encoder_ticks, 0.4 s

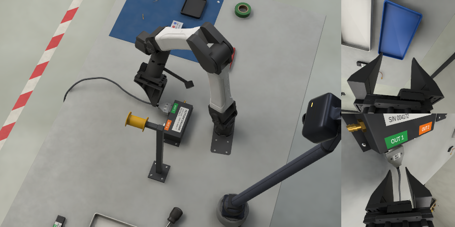R joints -31 13 118 57 53 -23, 305 -345 33, 22 57 -79, 11 79 60, 36. L joints 1 23 78 78 89 -4, 396 296 111, 1 -2 -100, 8 100 -1, 75. Camera 146 638 1742, 5 -48 -87, -99 -16 3
1692,2195,3395,2691,2648,1782,36,2056,2314,2940,2931,3062,2004,75

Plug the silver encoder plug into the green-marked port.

1665,2195,3302,2811,2658,1750,36,2056,2314,2940,2931,3062,2004,75
